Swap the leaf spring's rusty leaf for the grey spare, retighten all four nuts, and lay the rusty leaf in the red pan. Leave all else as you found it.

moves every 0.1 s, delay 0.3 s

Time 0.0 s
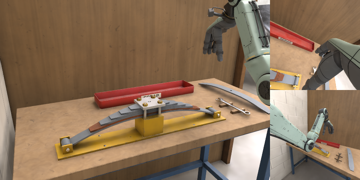C521 R585556502500600500489500599115t519487648i527625649m505626650r484626645e611564421

hold
Rt508504502i500504499m500501500
Rt544531501i502518492m500511498r500505499
Rt569567485i505534480m500527495r498514495
Rt560597460i506540471m500541486r496535482
Rt513603444i505528476m501543476r495535480
Rt480575455m501523484r496528479
Rt477535479i501506493m501512489r498511491
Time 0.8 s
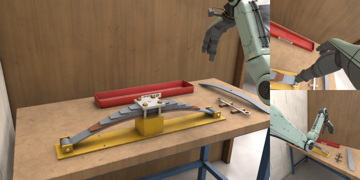C521 R585556502500600500489500599097t579531643i531649637m505646647r483636642e611564421

Rt487509497i499502498m500504496
Rt496491509i492476519m499475516r500486511
Rt491475514i488434532m499411519r503437524
Rt479458512i490409526m501380479r507392496
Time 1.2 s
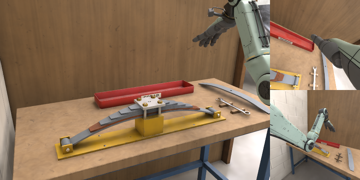C521 R585556502500600500489500599034t575620591i534667622m506679627r478670620e611564421

Rt465448500i498419508m503410448r508400449
Rt468457492m502462452r504445438
Rt479474493i502480496
Rm501498492
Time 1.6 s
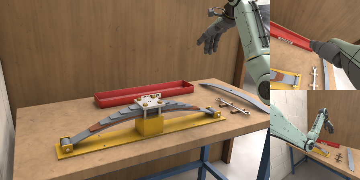C521 R585556502500600500489500599000t557590606i521590654m506570629r484579635e611564421

Rt495498497i500495498m500499494r500500496
R500500500t497499498 B501500502
Rt497499498m500500498 B503500508
B506500516
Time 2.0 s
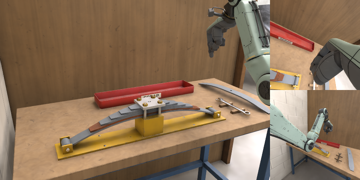C521 R585556502500600500489500599000t531554599i523561650m508553593r486548581e611564421

Rt499501498i500502501 B510500524
R498501501i500502501 B513500531
B515501538
R499500500i499500500 B518501545
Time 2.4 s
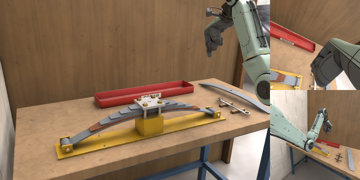C521 R580555502500600500486500599000t528551598i523556648m508553590r486548579e607564422

Ri500499500 B520501549
B522501554
B524501558
R499500500 B526501562
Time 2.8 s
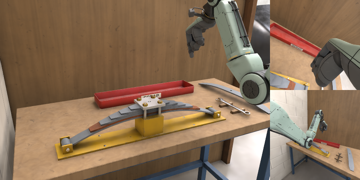C521 R557555501500600500473500596000t527553597i523558649m508553590r486548579e594564425

B526502564
R499500499 B526502566
B527502565
B527502564
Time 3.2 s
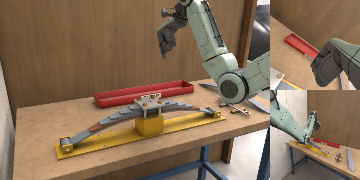C521 R525556494500600500456500590000t527553597i523557649m508553590r486548579e574564426

B526502563
B525502561
B524502557
B522501553
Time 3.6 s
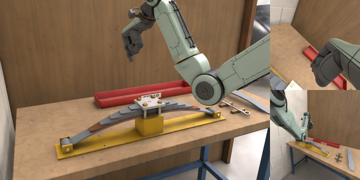C521 R492556479500600500439500579000t527553597i523557649m508553590r486548579e554564422

B520501548
R501500501 B517501544
B515501538
B513501531
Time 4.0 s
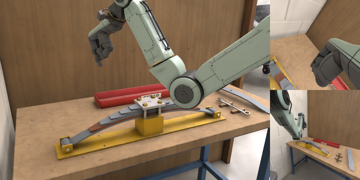C521 R466556461500600500426500567000t527553597i523557649m508553590r486548579e538564417

R501499500 B510501523
B506501515
R502499502 B503501508
R502499501
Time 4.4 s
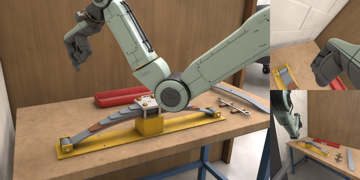C521 R452556448500600500419500559000t527553597i523557649m508553590r486548579e529564413

hold
hold
hold
hold
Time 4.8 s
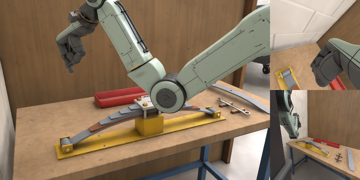C521 R450556446500600500418500557000t527553597i523557649m508553590r486548579e528564412

hold
B500500500
R500497500
R500490500e500490500
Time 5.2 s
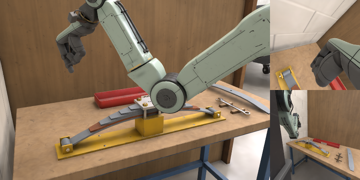C521 R450556446500600500418500557000t527553597i523557649m508553590r486548579e528564412

R500482500e501482500
R500478500e500478500
R501481500e501480500
R501486500e501485499
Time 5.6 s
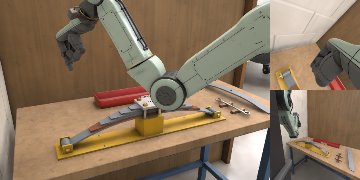C521 R450551446500600500418500557000t527553597i523557649m508553590r486548579e528560412

hold
hold
R499500500
hold
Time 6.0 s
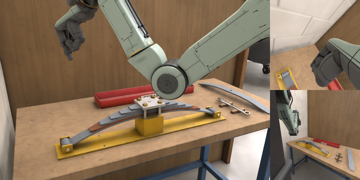C521 R450545446500600500418500557000t527553597i523557649m508553590r486548579e529554412

hold
R508504502501504501500
R518509506501508502500
R530516509502513502500
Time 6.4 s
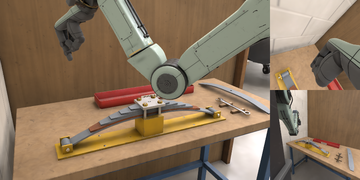C521 R450545446500600500418500557000t527553597i523557649m508553590r486548579e528554412

R540522513503518503500
R546526515504522503500
R550528516505524503500
R552530516505525502500
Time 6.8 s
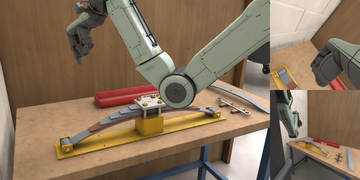C521 R462552450496600503431495572000t527553596i523557649m508553590r486548579e538563409

R552530516506525502500
R552530516506525501500
R551530517506525500500
R549529516506524500500
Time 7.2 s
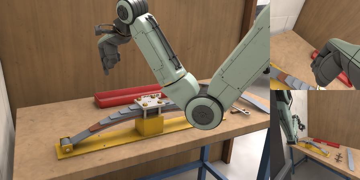C521 R484564458494599513462486591000t527553596i523557649m508553590r486548579e557576402

R544526514506522500500
R535523511505518499500
R525521509504513499500
R514520505502508499500
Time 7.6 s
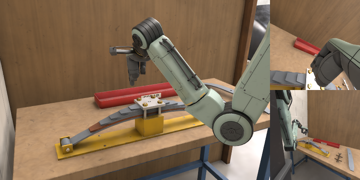C521 R506577465498597522496478597000t527553596i523557649m508553590r486548579e573582395

R507518502501504499500
R502511501
hold
R500500500
